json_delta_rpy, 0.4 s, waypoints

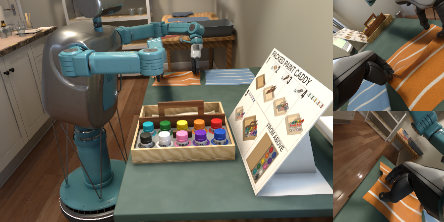R 366 171 30, 0 4 -100, -5 100 4, 41, tips 15 18 124, 21 74 125, 4 74 125. L 551 230 41, 0 1 -100, -13 99 1, 0, tips 11 -45 122, 22 -55 126, 4 -62 124. Base. Camera 692 -1255 518, -19 89 -42, 98 17 -7

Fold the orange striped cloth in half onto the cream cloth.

{"right": {"position": {"x": 3.5, "y": -12.7, "z": -11.3}, "rotation": {"roll": -0.2, "pitch": 0.0, "yaw": -0.7}, "grip": 0.36, "thumb": {"thumb_x": 0.5, "thumb_y": 3.8, "thumb_z": -0.5}, "index": {"index_x": -0.7, "index_y": -1.8, "index_z": 0.2}, "middle": {"middle_x": 0.0, "middle_y": -1.3, "middle_z": 0.1}}, "left": {"position": {"x": 0.0, "y": 0.1, "z": 0.0}, "thumb": {"thumb_x": 6.7, "thumb_y": -20.3, "thumb_z": -9.5}, "index": {"index_x": -2.6, "index_y": 19.4, "index_z": -9.3}, "middle": {"middle_x": 0.2, "middle_y": 5.7, "middle_z": -2.7}}}
